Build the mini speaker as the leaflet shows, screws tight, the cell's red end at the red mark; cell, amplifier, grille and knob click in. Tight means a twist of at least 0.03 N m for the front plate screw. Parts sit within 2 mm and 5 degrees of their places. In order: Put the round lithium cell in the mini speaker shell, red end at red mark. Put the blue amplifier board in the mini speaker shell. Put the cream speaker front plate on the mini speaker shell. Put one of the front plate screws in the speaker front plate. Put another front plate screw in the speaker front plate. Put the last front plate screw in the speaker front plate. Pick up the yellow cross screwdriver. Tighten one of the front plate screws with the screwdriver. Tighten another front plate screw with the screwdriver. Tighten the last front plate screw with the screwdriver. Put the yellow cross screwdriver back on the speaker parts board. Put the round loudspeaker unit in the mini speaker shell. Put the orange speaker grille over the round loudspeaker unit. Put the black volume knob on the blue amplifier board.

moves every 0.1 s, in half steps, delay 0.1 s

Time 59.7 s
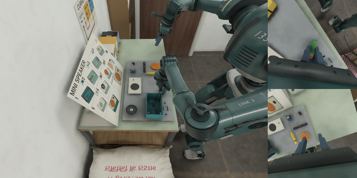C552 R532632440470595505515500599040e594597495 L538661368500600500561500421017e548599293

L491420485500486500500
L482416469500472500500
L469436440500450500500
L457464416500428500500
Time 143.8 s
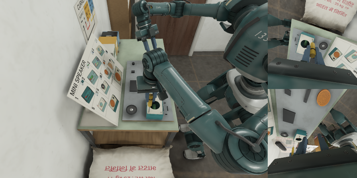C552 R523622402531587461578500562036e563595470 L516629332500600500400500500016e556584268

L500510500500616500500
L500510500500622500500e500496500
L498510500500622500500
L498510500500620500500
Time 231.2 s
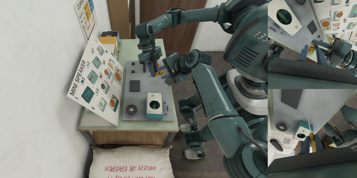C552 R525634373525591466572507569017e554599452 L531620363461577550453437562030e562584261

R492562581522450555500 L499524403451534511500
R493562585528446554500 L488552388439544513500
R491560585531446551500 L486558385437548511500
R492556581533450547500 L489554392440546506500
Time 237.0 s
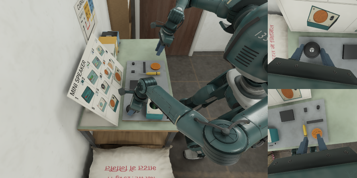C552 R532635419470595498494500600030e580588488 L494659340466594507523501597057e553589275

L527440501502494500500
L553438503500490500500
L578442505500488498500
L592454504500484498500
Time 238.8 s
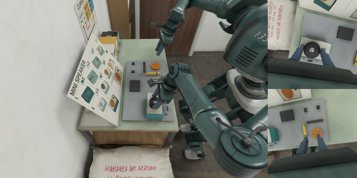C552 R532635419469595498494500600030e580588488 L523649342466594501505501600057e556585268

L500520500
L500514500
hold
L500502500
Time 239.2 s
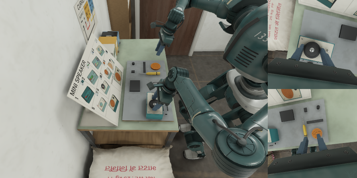C552 R532635419470595498494500600030e580588488 L523653342466594501505501600057e556587269

hold
hold
L500500500500500500510
hold
hold
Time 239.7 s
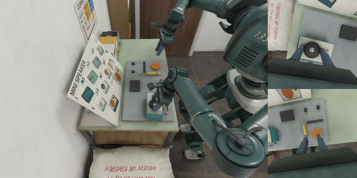C552 R532635419469595498494500600030e580588488 L523653342465594501505500600062e556587269

hold
R500510502500500500540 L502490498
R503526506500502500540 L501472492500498500500
R508550511500504502540 L498462466502494500500
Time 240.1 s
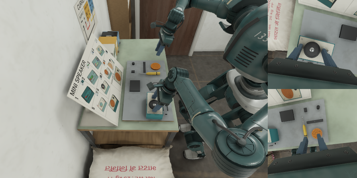C552 R532636419470595498494500600041e581589488 L523652342466594501505500600067e557586268

R511574516501504504537 L493462428502490500500
R513584516499504504500 L492464396500486498500e558474427
R511580516498504502500 L489462382500484498500e570472423
R506566513500504502500 L491460380500484498500
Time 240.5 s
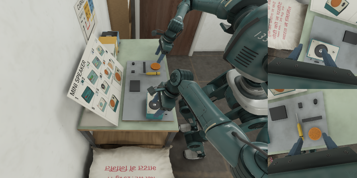C552 R534649422468595499497500600072e585594490 L522645328466594499498500600067e564582258

R499548506 L491462378500482498500
R494526501 L490466384500482498500
R496510501 L491476394500486498500
L494486418500490498500
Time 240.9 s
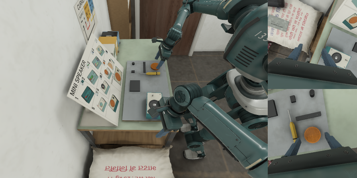C552 R534660424467594500498500600082e586598490 L520637302467594496486500599067e582579244

L496496444500492500500
R500500500 L496500466500494500500
hold
hold
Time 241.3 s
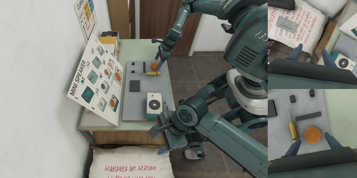C552 R534660424467594500498500600082e586598490 L520635289468595494480499598067e590580239

L500500500
hold
R498506500
R494518499
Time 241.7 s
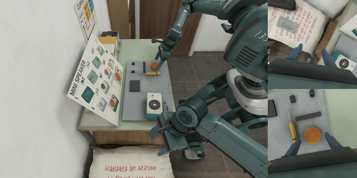C552 R534661424467594500498500600082e586598490 L519635289469595494479500598067e590580239

R492526499500500500495
R492526501
R494518501
R496508501
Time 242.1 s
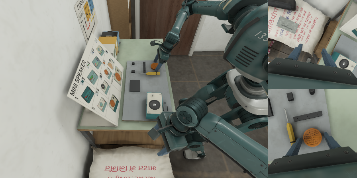C552 R533665424467594500498500600077e586600489 L519635289469595494479500598067e590580239

R498502500500500502460
R500500500500500502460
R502500500500500500460
R500500500500500500490
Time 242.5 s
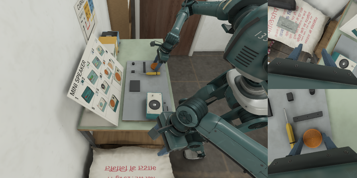C552 R532666424466594500498500600064e586600489 L519635289469595494479500598067e590580239

R500492500500500500490
R500478500498500500490
R499458496e496480503
R498440490500498500500e488470500
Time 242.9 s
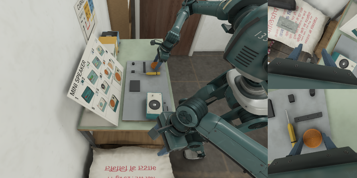C552 R532663424466594499498500600063e586600490 L519635289469595494479500598067e590580239

R495438462502492498500e467480486
R489448425502482498500e440498462
R486464395500476498500e421502441
R484476385500474498500
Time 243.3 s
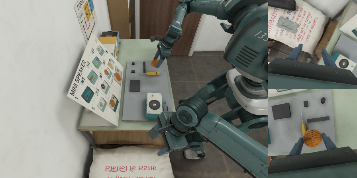C552 R531651412467594497489500599063e579596486 L520635289469595494479500598067e590579239

R484484385500472498500
R485484381500472498500
R485486381498472500500
R484486385498472500500 L500500500
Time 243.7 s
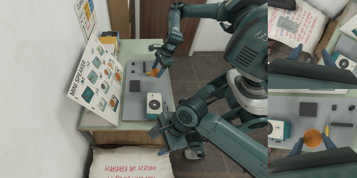C552 R528647384470595490467500594063e559597464 L519635289469595494479500598067e590580239

R484486385498472500500
R485486383498472502500
R485488383498474502500
R484490387498474502500
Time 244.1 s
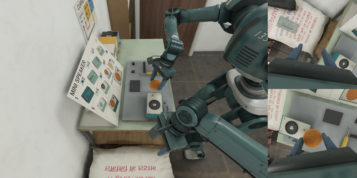C552 R526644362472595484450500587063e552597448 L519635289469595494479500598067e590580239

R487498401498476502500
R490510419498480502500
R492520445498488502500
R495528472498494502500
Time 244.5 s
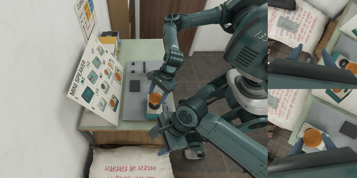C552 R524646341475594479437500577063e549597427 L519635289469595494479500598067e590580239

R497522492
R500512500
hold
R500500500
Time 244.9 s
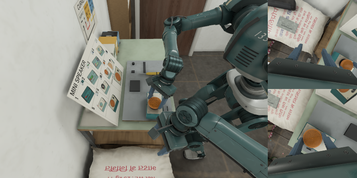C552 R523649340474594478436500577063e549599427 L519635289469595494479500598067e590580239

hold
R500506502
R501516504
R501526504
R500526502
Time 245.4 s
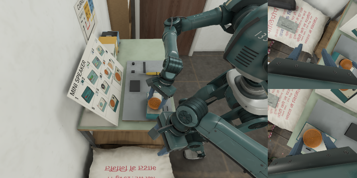C552 R523651340474594478436500577063e549600427 L519635289469595494479500598067e590580239

R500524500
R500528500
R500532502502500498500
hold
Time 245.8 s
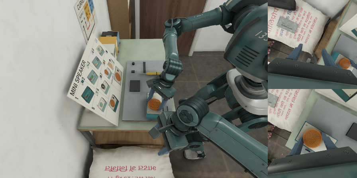C552 R523653341473594477436500577064e550601427 L520635289468595494479500598067e590579239

R500524502
R500516502
R500508500
R500502500
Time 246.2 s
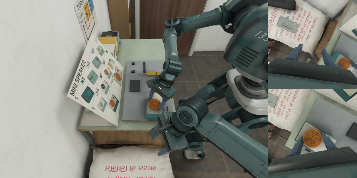C552 R523653341474594478436500577063e550601427 L520635289469595494479500598067e590580239

R500498500
hold
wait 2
R500498500500500500510
hold
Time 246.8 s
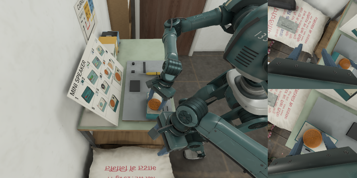C552 R523653341474594478436500577063e549601427 L519635289469595494479500598067e590580239

hold
hold
R500496500
R500480500
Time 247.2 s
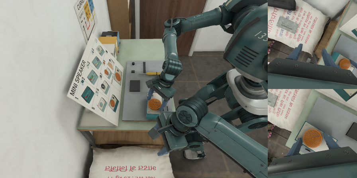C552 R523653341474594478436500577073e549601427 L519635289469595494479500598067e590580239

R499466506500500500463
R490464536500508500500
R480470571502516498500
R473482600502524498500e508482578
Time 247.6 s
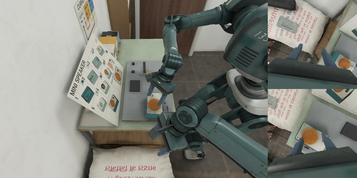C552 R522646346474594480439500579057e549598430 L520635289468595494479500598067e590580239

R470494615502528498500
R469500623502530500500
R469500625500528500500
R469500623500528500500
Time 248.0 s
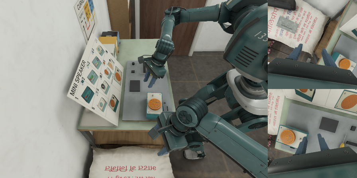C552 R514645373470595487459500591036e553595453 L519635289469595494479500598067e590580239

R469500621502528500500
R469502621502530500500
R469502623500530502500
R467504624500528502500
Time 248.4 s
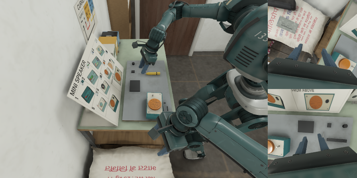C552 R507645396468595493477500597036e559595465 L519635289468595494479499598067e590580239

R469510621500528502500
R469524613500528502500
R473538602501524504500e535502535
R480548581501518504500
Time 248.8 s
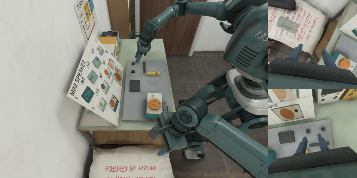C552 R499650423466594500499500600036e570595478 L519635289468595494479500598067e590579239

R487550553500512502500
R493546528
R496536513500504502500
R499520504
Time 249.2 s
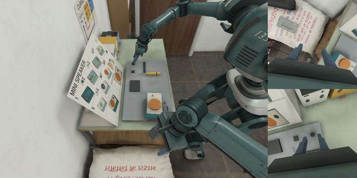C552 R497658431465594502504500600036e572597480 L519635289469595494479500598067e590579239

hold
hold
hold
R497512496
R491524495498498500495
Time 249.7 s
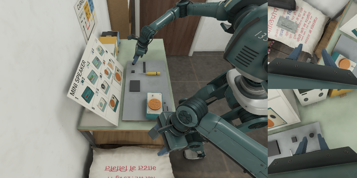C552 R497660431464593502505500600036e573598480 L519635289469595494479500598067e590579239

R491530497
R492524499
hold
R498504500500500500469
